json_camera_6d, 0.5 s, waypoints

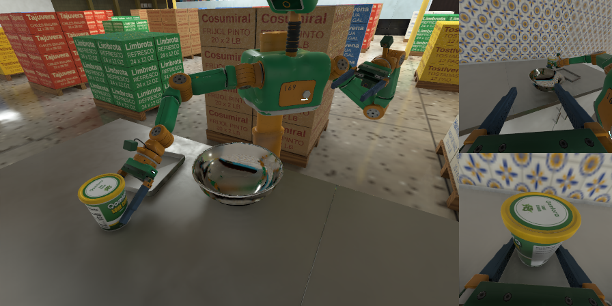R -288 145 558, -42 83 -35, -87 -27 41, 77. L 342 -178 645, -78 53 -33, -61 -54 57, 80. Camera 1347, -2 -84 -54
{"right": {"position": [-0.288, 0.145, 0.558], "rotation": [-0.250, -0.481, -0.840, -0.870, -0.268, 0.413], "gripper": 0.077}, "left": {"position": [0.342, -0.178, 0.645], "rotation": [-0.129, -0.648, -0.751, -0.613, -0.543, 0.573], "gripper": 0.080}}

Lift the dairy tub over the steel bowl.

{"right": {"position": [-0.283, 0.122, 0.544], "rotation": [-0.251, -0.482, -0.839, -0.871, -0.266, 0.413], "gripper": 0.067}, "left": {"position": [0.338, -0.174, 0.638], "rotation": [-0.095, -0.619, -0.780, -0.611, -0.582, 0.536], "gripper": 0.076}}
